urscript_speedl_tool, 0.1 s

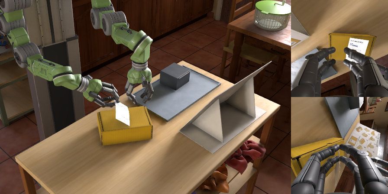R -107 926 1261, 79 57 20, 56 -82 13, 0, tips 18 -6 146, 18 7 146, -18 6 147, -18 -7 147. L -4 874 1200, 0 100 0, -97 0 -25, 20, tips 18 18 147, 18 -18 147, -18 -18 147, -18 19 147. Base. Camera 1068, 1 59 81, 100 -3 0

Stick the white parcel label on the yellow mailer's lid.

speedl(in_tool([0.000, -0.034, 0.020, 0.00, 0.00, 0.00]), a=5) # right
rq_move(255) # right
set_thumb([0.000, 0.000, 0.000]) # right
set_index([0.000, 0.000, 0.000]) # right
set_middle([0.000, 0.000, 0.000]) # right
set_ring([0.000, 0.000, 0.000]) # right
speedl(in_tool([0.012, 0.087, 0.027, 0.01, -0.01, 0.04]), a=5) # left
rq_move(215) # left
set_thumb([0.000, 0.000, 0.000]) # left
set_index([0.000, 0.000, 0.000]) # left
set_middle([0.000, 0.000, 0.000]) # left
set_ring([0.000, 0.000, 0.000]) # left
set_base([0.000, 0.000, 0.00])
